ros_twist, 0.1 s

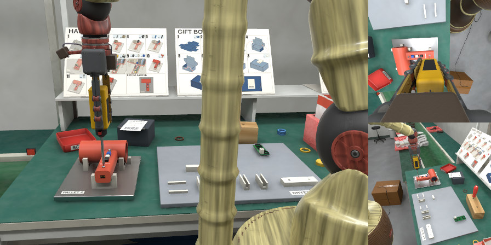R 390 503 217, 0 0 -100, -99 -17 0, 41. Base. Camera -377 196 475, 94 11 -32, 12 -99 1

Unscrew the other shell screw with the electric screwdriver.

twist: {linear: {x: 0.007, y: 0.001, z: -0.029}, angular: {x: 0.00, y: 0.00, z: 0.00}}
gripper: {position: 0.032}
cmd_vel: {linear: {x: 0.000, y: 0.000}, angular: {z: 0.00}}
